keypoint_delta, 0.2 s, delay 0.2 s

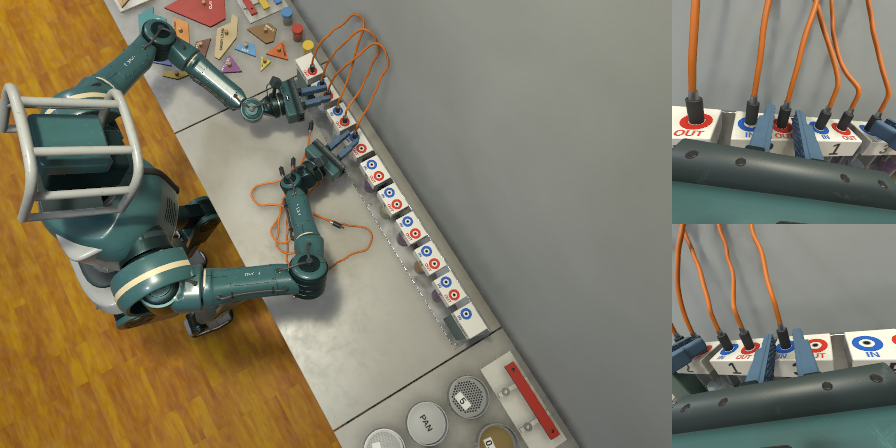R 88 1276 626, 72 3 69, 70 0 -72, 23. L 17 1277 765, 96 2 29, 29 0 -96, 23. Base. Camera 1429, 4 96 29, 100 -4 0

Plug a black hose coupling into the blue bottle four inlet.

R495487433426535533451533550 L454489500503512470509512485
